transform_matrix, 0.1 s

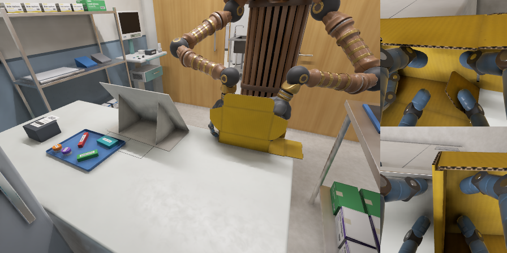R 651 -89 22, 0 -4 -100, 66 75 -3, 66, tips 0 -43 179, 43 0 179, 0 43 178, -43 0 179. L 640 84 53, 26 -33 -91, -60 68 -42, 65, tips 0 43 179, 43 0 178, 0 -42 178, -44 1 179. Base. Camera 1441 142 549, -76 -40 -52, -45 89 -4
right matrix: -0.754 0.657 -0.002 0.651 0.657 0.753 -0.043 -0.089 -0.027 -0.034 -0.999 0.022; gripper: 0.066; thumb: 0.000 -0.043 0.179; index: 0.043 0.000 0.179; middle: 0.000 0.043 0.178; ring: -0.043 0.000 0.179
left matrix: -0.759 -0.596 0.261 0.640 -0.651 0.682 -0.334 0.084 0.021 -0.423 -0.906 0.053; gripper: 0.065; thumb: 0.000 0.043 0.179; index: 0.043 0.000 0.178; middle: 0.000 -0.042 0.178; ring: -0.044 0.001 0.179
base: 0.000 0.000 0.000

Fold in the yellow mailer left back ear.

right matrix: -0.751 0.661 0.003 0.651 0.658 0.748 -0.087 -0.090 -0.060 -0.063 -0.996 0.003; gripper: 0.080; index: 0.048 0.010 0.182; middle: 0.005 0.058 0.183
left matrix: -0.702 -0.576 0.419 0.660 -0.697 0.677 -0.237 0.063 -0.147 -0.458 -0.877 0.047; gripper: 0.066; index: 0.043 0.000 0.179; middle: 0.000 -0.042 0.179; ring: -0.041 -0.001 0.178
